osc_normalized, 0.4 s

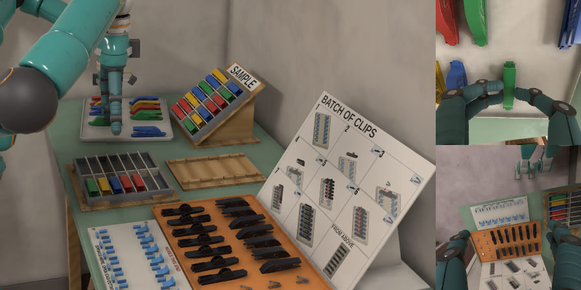R 382 -255 1112, 0 0 -100, 0 100 0, 126, tips 0 -75 146, 12 74 147, -12 74 147. L 407 445 827, -1 0 -100, -8 -100 0, 15, tips 0 17 130, 12 -15 131, -12 -15 131. Base. Camera 313 -1398 1545, 21 89 -40, 98 -20 5

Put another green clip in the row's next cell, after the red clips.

[0.000, 0.000, 0.000, 0.000, 0.000, 0.000, -1.00, 0.000, 0.000, 0.000, 0.000, 0.000, 0.000, 0.000, 0.000, 0.000, 0.001, -0.003, 0.069, 0.000, 0.000, 0.000, 1.00, 0.000, -0.019, -0.005, 0.000, 0.010, -0.009, 0.000, 0.010, -0.005, 0.000, 0.000, 0.000]
